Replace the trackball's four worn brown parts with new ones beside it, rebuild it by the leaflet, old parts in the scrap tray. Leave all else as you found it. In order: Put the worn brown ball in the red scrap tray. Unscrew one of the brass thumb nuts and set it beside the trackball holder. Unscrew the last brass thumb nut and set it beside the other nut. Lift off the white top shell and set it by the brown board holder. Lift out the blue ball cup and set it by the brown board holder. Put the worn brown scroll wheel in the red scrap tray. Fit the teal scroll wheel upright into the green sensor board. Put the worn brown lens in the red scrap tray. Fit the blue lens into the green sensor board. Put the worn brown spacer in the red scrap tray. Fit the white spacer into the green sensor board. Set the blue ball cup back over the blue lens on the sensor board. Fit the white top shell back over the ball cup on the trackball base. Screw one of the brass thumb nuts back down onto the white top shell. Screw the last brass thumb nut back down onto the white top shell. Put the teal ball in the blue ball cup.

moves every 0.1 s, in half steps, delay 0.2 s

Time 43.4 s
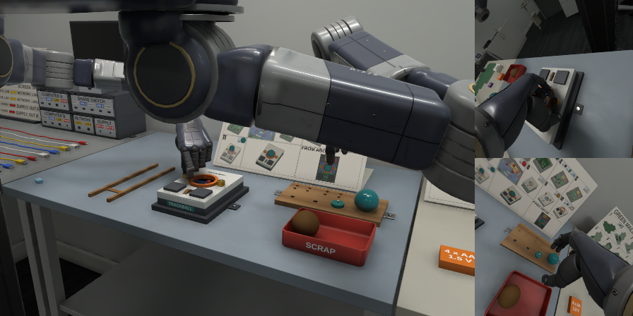C518 R549556432500600500547500588063t515508624i524585625m507586626r490540566l479540559e555522334 L471582465500600500458499591005t518468606i518439608m506456564r490459557l479460552e391522483

L496500501501408498500e440448492
L496500501501426498500
L496502501500438500500r500498499e486436498
L496502499500442500500
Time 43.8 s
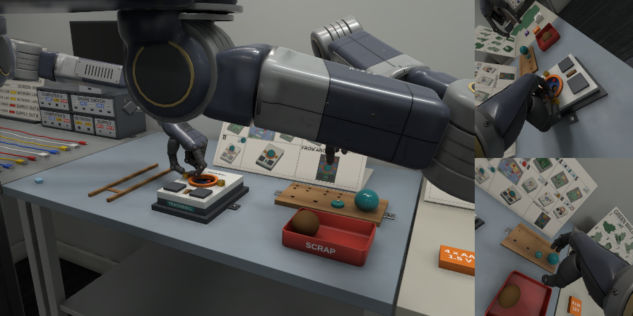C518 R549556432500600500547500588063t515508624i524585625m507586626r490540566l479540559e555522334 L471582465500600500406500534005t518468606i518439608m506455563r490458556l478459551e372513481

L494502498500442500500e498472499
L495502496500444500500e490530499
L495502496500444500500e485576495
L495502496500440500500e492600491
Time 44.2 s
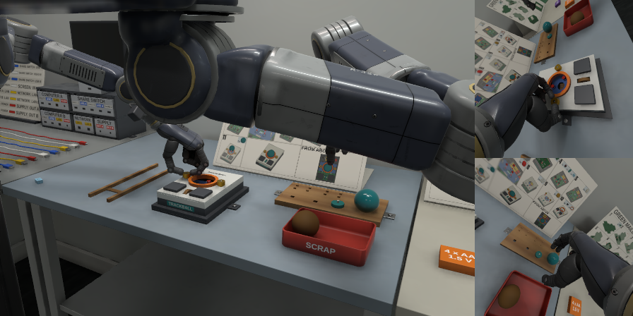C518 R549556432500600500547500588063t515508624i524585625m507586626r490540566l479540559e555522334 L471582465500600500400500496005t518468606i518439608m506455563r490457556l478459551e372505481

L495502496502426501500
L496502499502410501500
L497502497502400501500
L497502497499394502500t500496498i501506497e610558502
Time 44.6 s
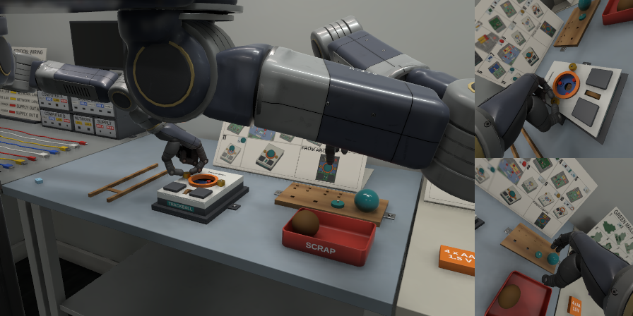C518 R549556432500600500547500588063t515508624i524585625m507586626r490540566l479540559e555522334 L470582465500600499414500448005t518468606i518439608m506455563r490457556l478459551e372522479

L497502497499406502500t500498499i500503499
L497502497501428502500t500501500i500499500
L496500499503472503500t500502500i500498500
L498500499501522502500t500503500i500497500e482486505
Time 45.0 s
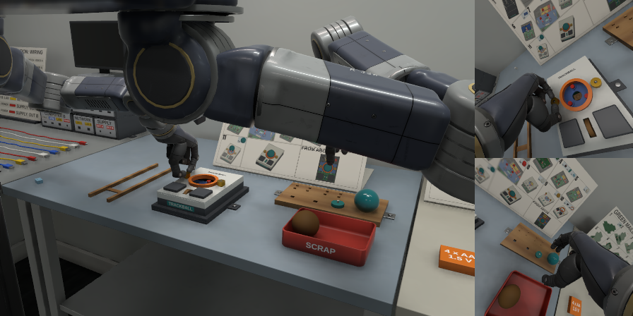C518 R549556432500600500547500588063t515508624i524585625m507586626r490540566l479540559e555522334 L470582465501600499469499405006t517468606i518439608m506455563r490457556l478459551e391535479

L498498501500564500500t500504500i500497500
L498496501500594500500e398450507
L498496501500604500500t500501500i499498500m500501504r500502504l500501502
L500496500500602500500m500500506l501502505e413436497
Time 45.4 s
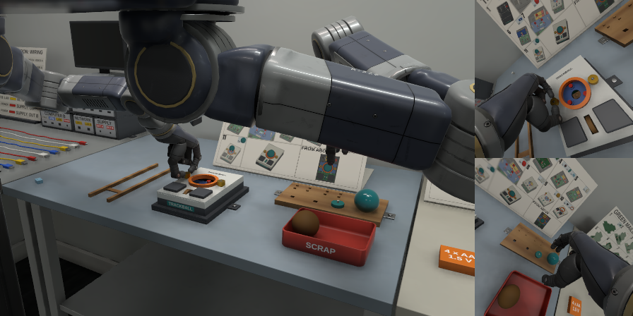C518 R549556432500600500547500588063t515508624i524585625m507586626r490540566l479540559e555522334 L470582465500600499439499421012t517472606i518436608m506455563r490457556l478459551e383531480

L500496500501592498500m500500506r500502507e442422499
L500496500499578498500m500500506r500500504
L502496501499568498500m500501505r500500504l500500502e487438502
L502496501501564498500m500501504l500500502
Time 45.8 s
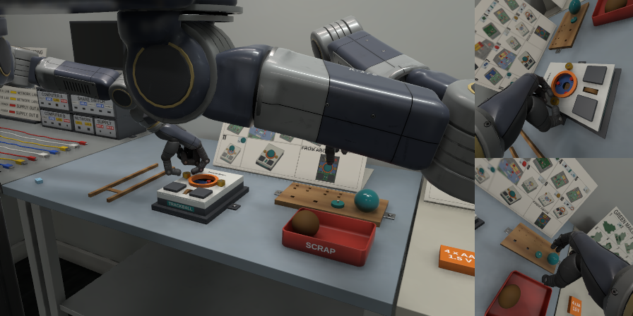C518 R549556432500600500547500588063t515508624i524585625m507586626r490540566l479540559e555522334 L470581465499600500404499471012t517472606i517434608m506455569r490459561l479461556e371520480

L501498502501564498500m500500502
L502498501499564498500m500500501r500500502l500500502e504538499
L502498499499566498500m500500501e509574497
L499498496500576500500r500501501e530578498
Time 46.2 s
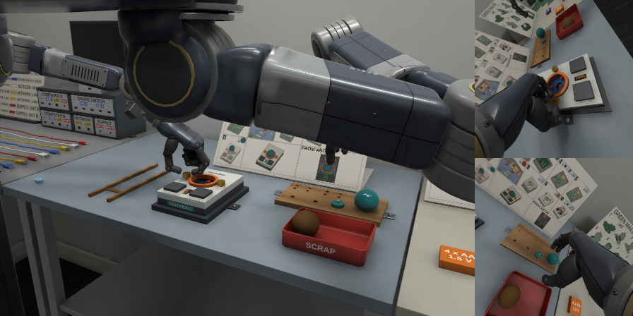C518 R549556432500600500547500588063t515508624i524585625m507586626r490540566l479540559e555522334 L471581466500600500403500525011t517472606i517434608m506456573r490459564l479461558e370514480

L499500496500592500500r500501501
L501500496500604500500e584524513
L502500494500610500500e600498515
L499500496501612498500
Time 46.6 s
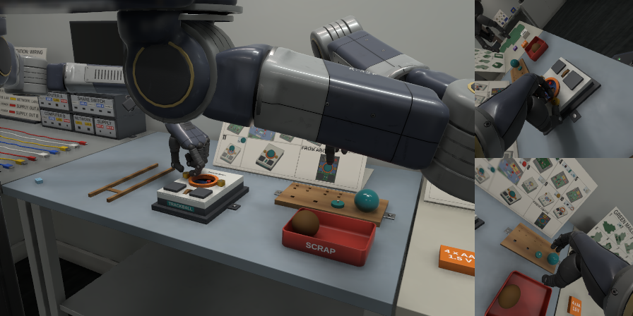C518 R549556432500600500547500588063t515508624i524585625m507586626r490540566l479540559e555522334 L471581465500600500439500579011t517472606i517434608m506457574r490460566l478461559e382526481

L499500496502612499500e613474505
L497500495502612501500t500495501i501505500e614464497
L497500497502612501500
L496502499502600501500t500496500i501505500e591480483
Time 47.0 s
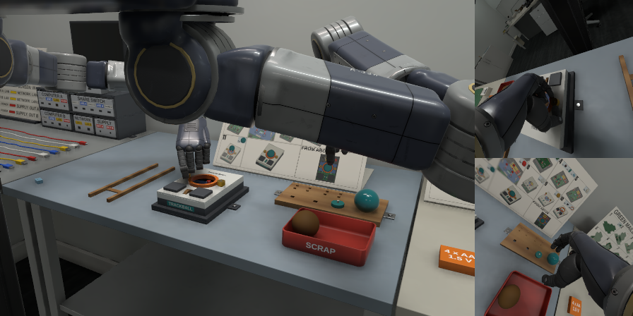C518 R549556432500600500547500588063t515508624i524585625m507586626r490540566l479540559e555522334 L471581464501600499518501598010t517471606i517435608m506457574r490460566l478461559e405521482

L496504499502578501500t500502500i500503500
L496504499502542501500t500500498i500502498m500500499r500500499
L498502499504492501500t500497498i501504498m500500497r500500497l501500498
L498502501504446501500t500495498i501504498e468508509
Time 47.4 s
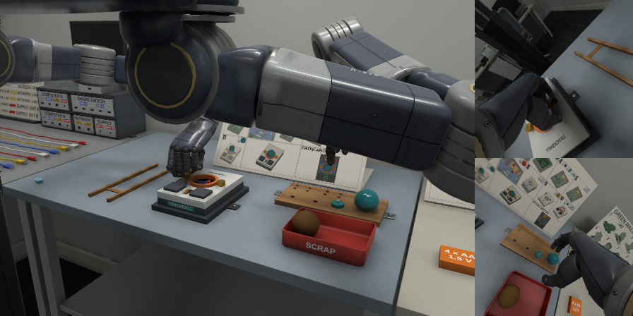C518 R549556432500600500547500588063t515508624i524585625m507586626r490540566l479540559e555522334 L471582464500600499568501574007t518470606i518440608m506457574r490460566l478461559e418519479

L499500504502414501500t500494498i501505498m500500497r500500497l501499497
L497500503500396500500t501494498i501506498m500500497r500500497e412518515
L497502503500388500500m500500497l500500498
L497502503500388500500m500500497r500500497l500500498e388516504
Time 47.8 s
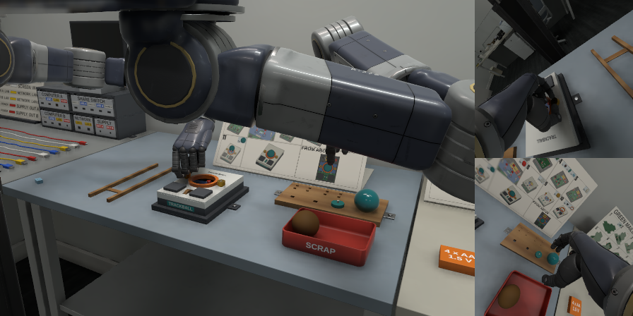C518 R549556432500600500547500588063t515508624i524585625m507586626r490540566l479540559e555522334 L471582464500600500528500596005t517468606i519440607m506457571r490460563l479460556e411521481

L497502503501388498500m500500497r500500497l500500498
L495502503500388500500e395506489
L495502503500390500500m500500497r500499497l500499498e404490486
L496502501501398498500e422462489
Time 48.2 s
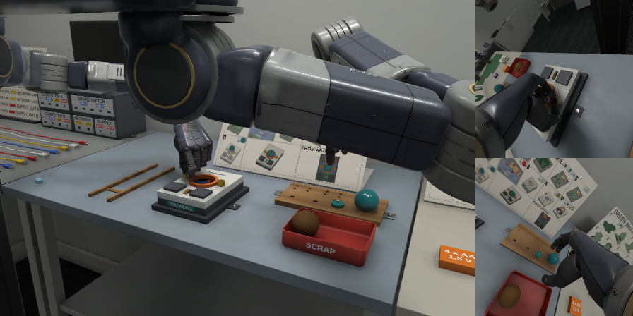C518 R549556432500600500547500588063t515508624i524585625m507586626r490540566l479540559e555522334 L471582465500600500447500585005t517468606i519440608m506457567r491460559l479460554e388524482

L496502501501416498500e449442495
L496502501500430500500m500499498r499499499l500499498
Re501500504 L494502498500436500500e488458498
L494502498500436500500e485500495
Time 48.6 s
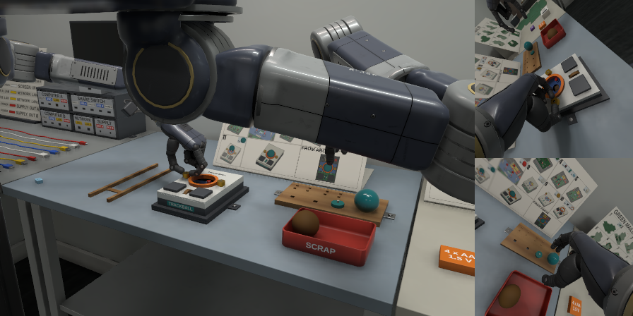C518 R549556432500600500547500588063t515508624i524585625m507586626r490540566l479540559e555522334 L471582465500600500405500532005t517468606i519440608m506456564r491459557l479459552e372517480

L495504496500436500500m500499499r500498499e488548492
L495504496500434500500
L495504496502428501500
L497502497502416501500
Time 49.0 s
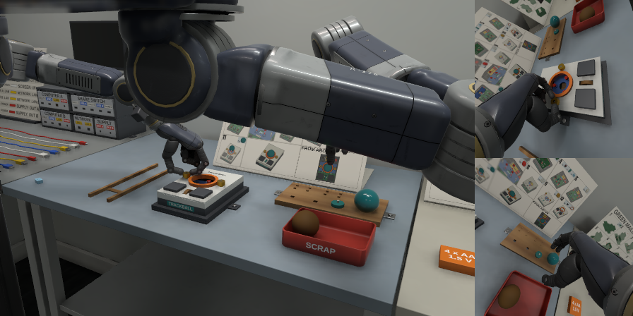C518 R549556432500600500547500588063t515508624i524585625m507586626r490540566l479540559e555522334 L470582465500600499402500478005t517467606i519439608m506455562r490457556l478458551e369519479

L497502497502406501500
L497502497500396500500e597560504
L497502497500396500500t501497499i500505498
L497502497502414501500t500499500i500501500
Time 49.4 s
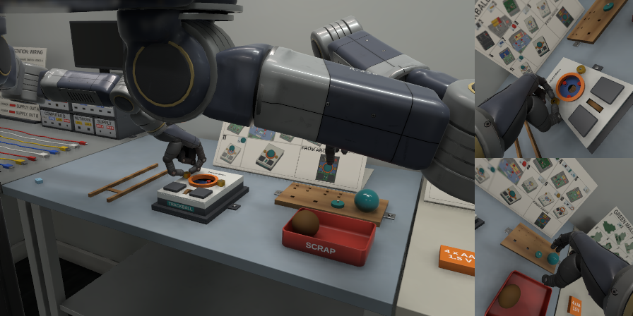C518 R549556432500600500547500588063t515508624i524585625m507586626r490540566l479540559e555522334 L470582465500600499439499421005t517467606i519439608m506455562r490457556l478458551e382532479

L499502498501444502500t500501500i500499500
L498500499501492502500t500503500i500497500e515498500
L498500501502540501500t500504501i500496500
L498498501500578500500e414460509
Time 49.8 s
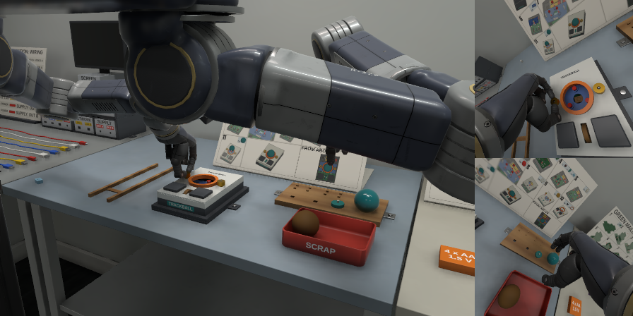C518 R549556432500600500547500588063t515508624i524585625m507586626r490540566l479540559e555522334 L470582465500600499476499403006t517468606i519439608m506455562r490457556l478458551e395539478

L498496501500600500500t500502500
L500494500501604498500t500500499i499499500m500501504r500501502l500501501e398440499
L501496498501600498500m500501506r500502506l500502505
L500496500501588498500r500501504l500502504e454422501
